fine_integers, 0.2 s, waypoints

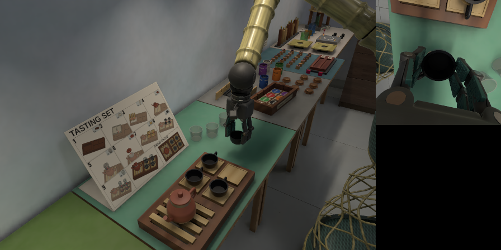R 639 -29 860, 0 -1 -100, 82 -57 1, 57. Camera 679 811 1460, 14 -82 -56, -99 -14 -4
63907,-2915,86013,27777,14435,-104,5688

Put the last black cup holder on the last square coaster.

64401,1589,86789,25145,18740,-39,5116
